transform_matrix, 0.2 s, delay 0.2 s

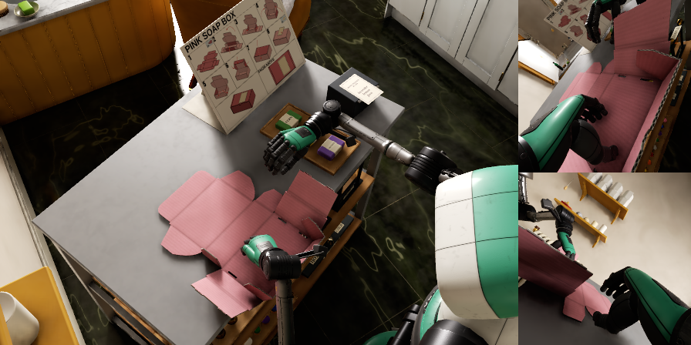R 626 -200 814, 15 72 -68, 13 67 73, 39, tips 15 20 124, 21 74 126, 4 74 126, -12 74 122, -28 76 109. L 507 25 757, 5 3 -100, -85 53 -3, 59, tips 14 -10 124, 22 -83 125, 4 -83 125, -12 -83 122, -27 -85 109. Base. Camera 172 475 1904, 36 -47 -81, -80 -60 -1
right matrix: -0.980 0.130 0.150 0.626 0.199 0.670 0.715 -0.200 -0.007 0.731 -0.682 0.814; gripper: 0.039; thumb: 0.015 0.020 0.124; index: 0.021 0.074 0.126; middle: 0.004 0.074 0.126; ring: -0.012 0.074 0.122; little: -0.028 0.076 0.109
left matrix: -0.528 -0.848 0.051 0.507 -0.847 0.530 0.032 0.025 -0.054 -0.026 -0.998 0.757; gripper: 0.059; thumb: 0.014 -0.010 0.124; index: 0.022 -0.083 0.125; middle: 0.004 -0.083 0.125; ring: -0.012 -0.083 0.122; little: -0.027 -0.085 0.109
base: 0.000 0.000 0.000

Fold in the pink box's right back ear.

right matrix: -0.980 0.133 0.148 0.627 0.198 0.670 0.715 -0.198 -0.004 0.731 -0.683 0.801; thumb: 0.015 0.019 0.124; ring: -0.012 0.075 0.122; little: -0.027 0.077 0.109
left matrix: -0.525 -0.846 0.094 0.506 -0.848 0.530 0.032 0.026 -0.077 -0.063 -0.995 0.736; gripper: 0.057; thumb: 0.017 -0.014 0.125; index: 0.023 -0.087 0.126
